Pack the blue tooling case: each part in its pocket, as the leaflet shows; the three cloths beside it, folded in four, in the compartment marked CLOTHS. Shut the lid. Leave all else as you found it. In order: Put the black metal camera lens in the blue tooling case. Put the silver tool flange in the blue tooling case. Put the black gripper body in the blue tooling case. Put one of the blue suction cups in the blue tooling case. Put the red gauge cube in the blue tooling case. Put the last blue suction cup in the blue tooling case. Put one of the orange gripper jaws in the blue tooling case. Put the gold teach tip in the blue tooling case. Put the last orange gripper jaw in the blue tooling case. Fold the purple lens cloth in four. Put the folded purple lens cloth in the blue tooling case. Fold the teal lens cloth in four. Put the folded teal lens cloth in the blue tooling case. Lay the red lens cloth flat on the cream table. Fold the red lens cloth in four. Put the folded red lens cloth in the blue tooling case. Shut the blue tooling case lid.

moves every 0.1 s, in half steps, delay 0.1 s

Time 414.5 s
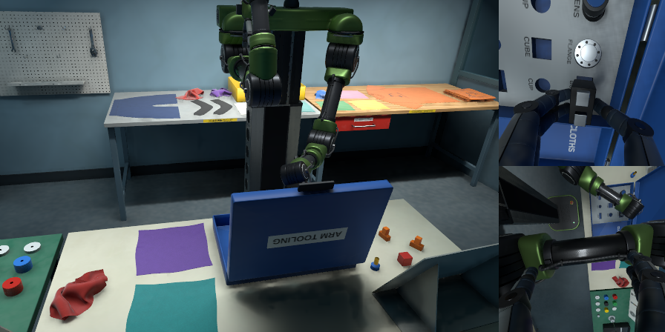C526 R501548579500600500521500402126t500425646i512574647m488574647e512571532 L545695502501600501523500403026t500522644i512479646m488478646e577642598

L503526501
hold
Lt500480492i500520493m500518493
hold
hold
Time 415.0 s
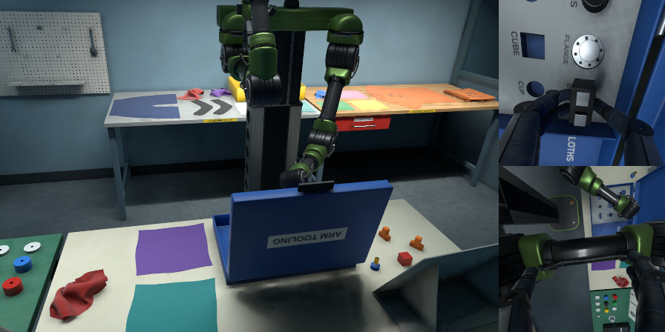C526 R501548579500600500521500402126t500425646i512574647m488574647e512571532 L545700502501600500523500403026t500522644i512479646m488479646e577642598

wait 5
L503498501500502500500
L504500500
L504502498
L503504501
L501506502
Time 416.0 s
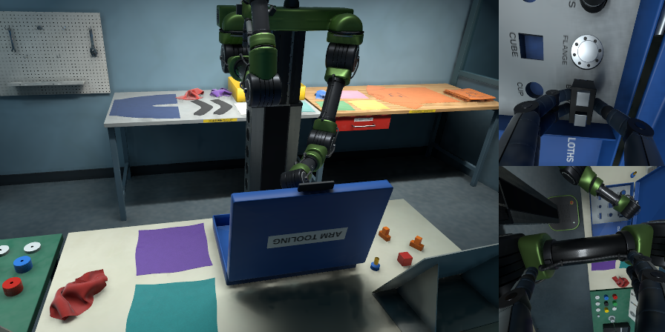C526 R501548579500600500521500402126t500425646i512574647m488574647e512571532 L545700502500600500522500403026t500522644i512479646m488479646e577642598

L502510504
L502512504
L502514504
L502516504
L503518503
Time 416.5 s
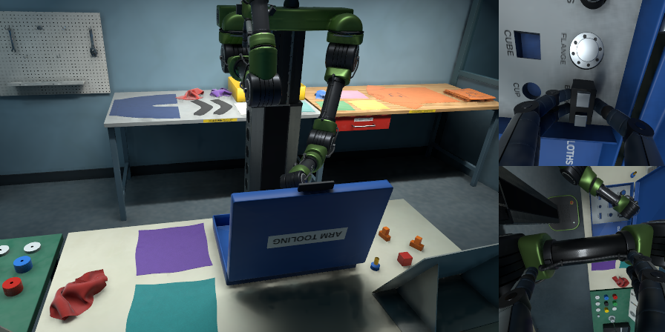C526 R501548579500600500520500402126t500425646i512574647m488574647e512571532 L545702502500600500522500403026t500522644i512479646m488479646e577642598

hold
hold
hold
hold
L502498504t500489497i500510497m500509497
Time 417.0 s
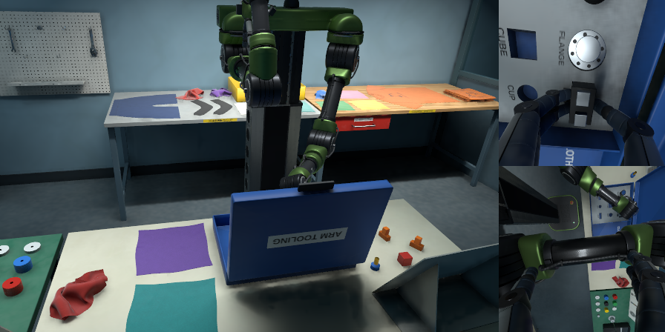C526 R501548579500600500521500402126t500425646i512574647m488574647e512571532 L545704502501600500522500403026t500522644i512479646m488479646e577642598

Lt500499500i500501500m500501500
Lt500501500i500499500m500499500
Lt500502500i500497500m500497500
Lt500503500i500496500m500496500
Lt500507500i500492500m500493500
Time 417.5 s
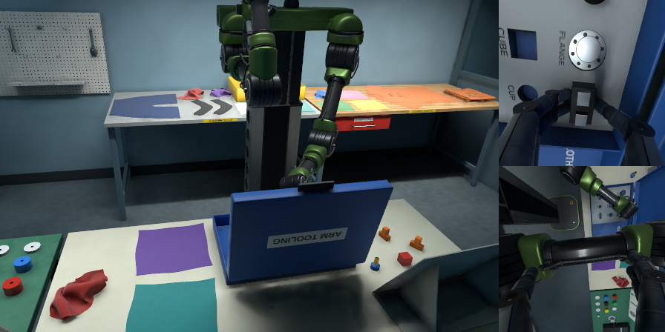C526 R501548579500600500521500402126t500425646i512574647m488574647e512571532 L545704502501600500522500403031t500525645i512477647m488477646e577642598

Lt500507500m500494500
hold
Lt500502500m500498500
hold
Lm500499500
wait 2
L501486502
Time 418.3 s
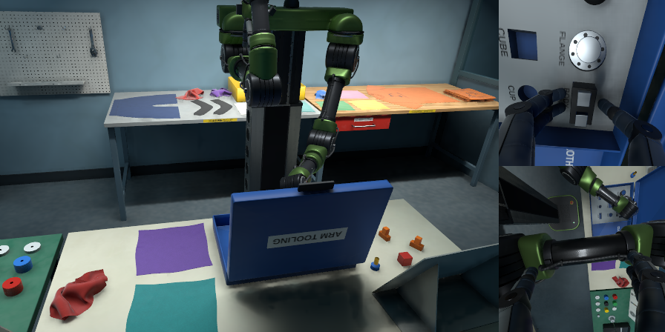C526 R501548579500600500521500402126t500425646i512574647m488574647e512571532 L545704502501600500522500403046t500532645i512469647m488469646e577642598

L501472502
L502448504
L506430504
L520418504500496500500
L540418506500492500500
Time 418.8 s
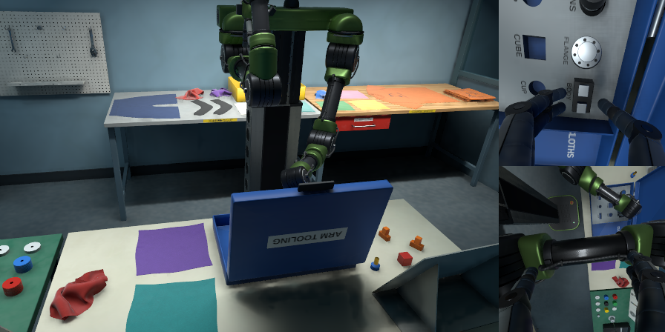C526 R501548579500600500521500402126t500425646i512574647m488574647e512571532 L546696502500600500522500403046t500532645i512469647m488469646e577642598

L571438512500484500500
L601462516500478500500
L623484520500474500500
L632492520500472500500
L634498521500472500500
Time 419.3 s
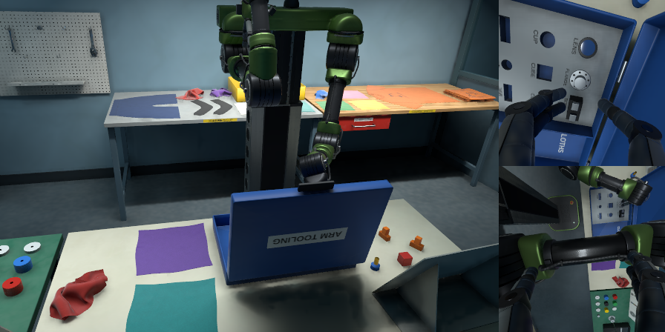C526 R501548579500600500521500402126t500425646i512574647m488574647e512571532 L563686504500600500535500406046t500532645i512469647m488469646e583646601

L633500519500472500500
L635504512502472499500
L632508502502472499500
L628514482500474500500
L621522466499476498500
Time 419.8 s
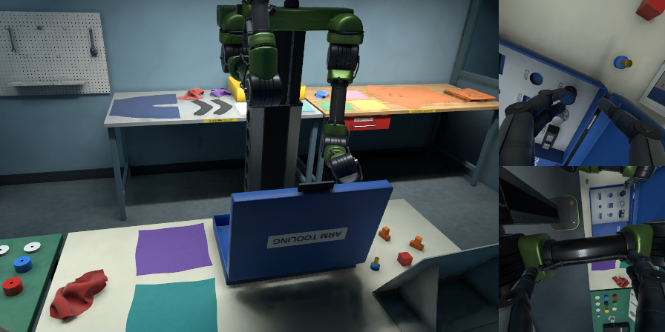C526 R501548579500600500520500402126t500425646i512574647m488574647e512571532 L592687506500600500554500416046t500532645i512469647m488469646e593649605

L606526453499480498500
L589524449499484498500
L565520458
L544514471499494498500
L524506485
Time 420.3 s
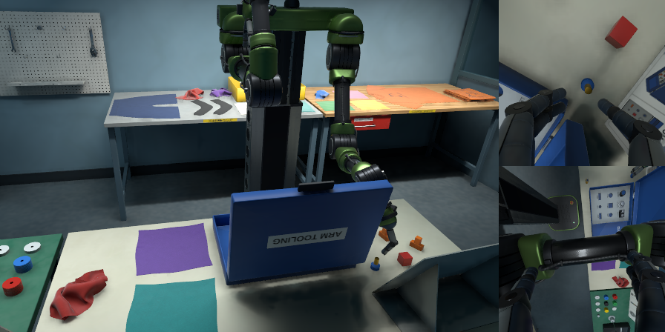C526 R501548579500600500521500402126t500425646i512574647m488574647e512571532 L612692497500600500564500423046t500532645i512469647m488469646e599645597

hold
hold
hold
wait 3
L499500503
hold
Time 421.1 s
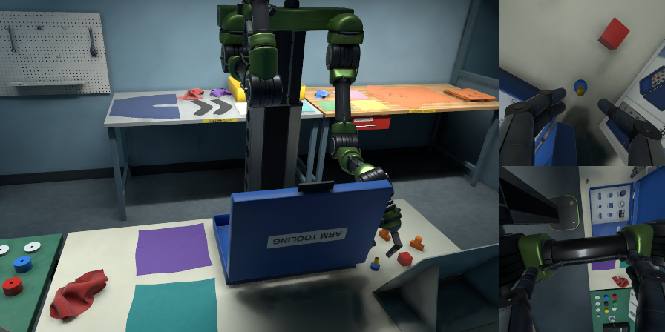C526 R501548579500600500521500402126t500425646i512574647m488574647e512571532 L614693495501600500564500424046t500532645i512469647m488469646e600644596

hold
L498506501t500496500i500506499m500504500
L498514501
L498528501t500496500i500505500m500504500
L498540501t500496500i500503500m500504500
L498544501m500502500
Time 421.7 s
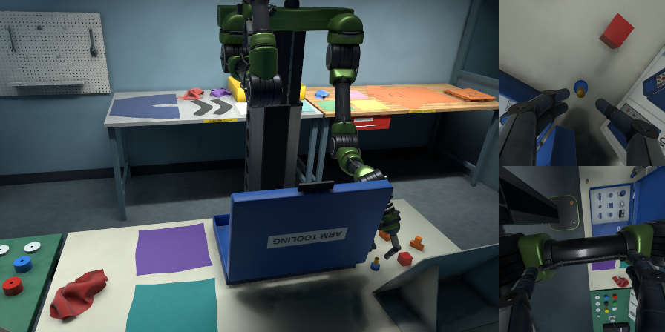C526 R501548579500600500521500402126t500425646i512574647m488574647e512571532 L613696495501600500564500424037t500528645i512475646m488473646e600644596

L499542503t500490497i500507498m500508498
L499534503t500498500i500502500m500502500
L499526503t500491498i500507499m500507499
L501516502t500504502i500497501m500498501
L501506502i500497501
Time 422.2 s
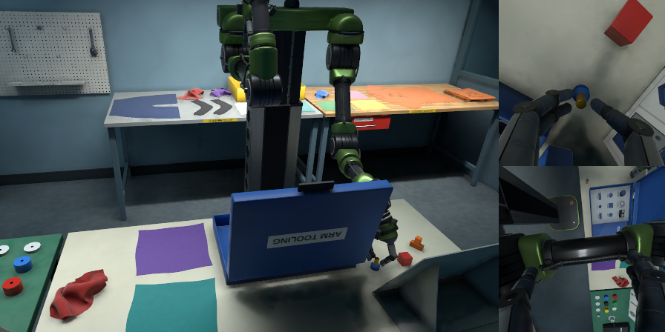C526 R501548579500600500521500402126t500425646i512574647m488574647e512571532 L613704495501600500564500424023t500520644i512480646m488480645e600644595

hold
hold
hold
Lt500495500i500504500m500503500
Li500505500m500504500
Lt500495500i500505500m500504500
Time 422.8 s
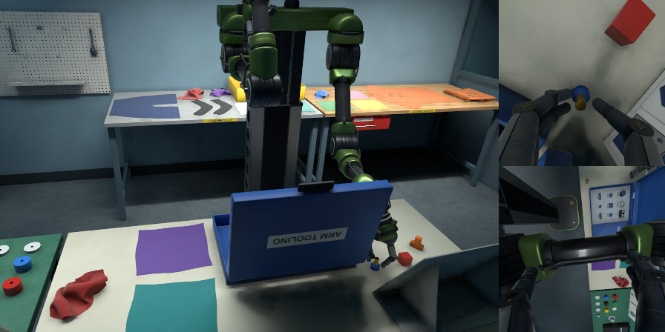C526 R501548579500600500521500402126t500425646i512574647m488574647e512571532 L613704495501600500564500424028t500523646i512478647m488478646e600644595

Lt500495500i500505500m500504500
Lt500495500i500505500m500504500
Lt500495500i500505500m500504500
Lt500495500i500505500m500504500
Lt500495500i500505500m500504500
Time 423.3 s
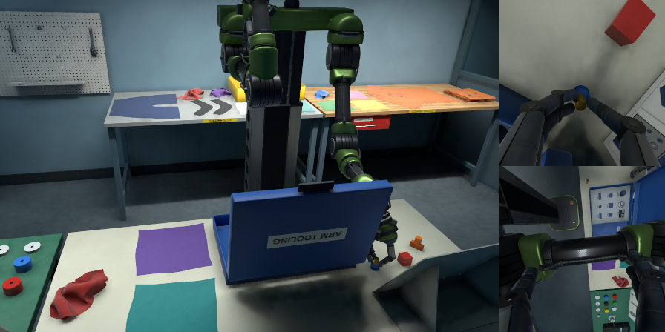C526 R501548579500600500521500402126t500425646i512574647m488574647e512571532 L613704495501600500564500424013t500515646i512486647m488484646e600644595

Lt500495500i500505500m500504500
Lt500499500i500501500m500504501
Lm500504500
Lm500505500
Lm500503499
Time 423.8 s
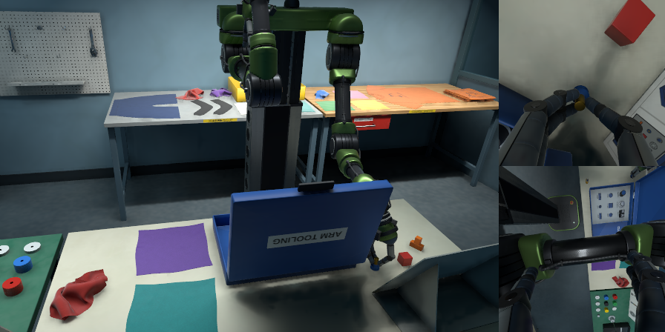C526 R501548579500600500521500402126t500425646i512574647m488574647e512571532 L613704495501600500564500424008t500513646i512488647m488489647e600644595

Lt500494498i500504499
Lt500491496i500507497m500504498
hold
Lt500493497m500505498
hold
